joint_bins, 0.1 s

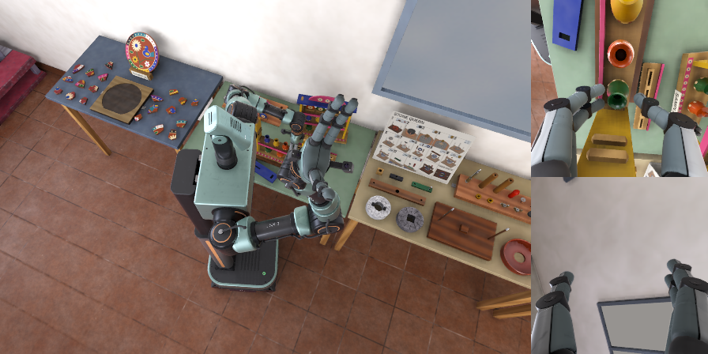R joints 103 -10 101 -35 -40 -76, 322 -257 2087, 22 -31 93, 15 95 28, 126, tips 0 -75 146, 12 74 147, -12 74 147. L joints -28 51 105 47 -72 -95, 299 445 926, 1 -1 -100, 29 96 -1, 40, tips 0 29 145, 12 -28 147, -12 -29 147. Torso joints 921. Base. Camera 243 -541 2553, -5 44 -90, 100 7 -3

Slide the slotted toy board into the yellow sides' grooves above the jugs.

128 128 128 128 128 128 255 128 128 128 128 128 128 128 128 128 119 136 140 127 130 144 85 128 128 128 128 128 128 128 128 128 128 128 128 128
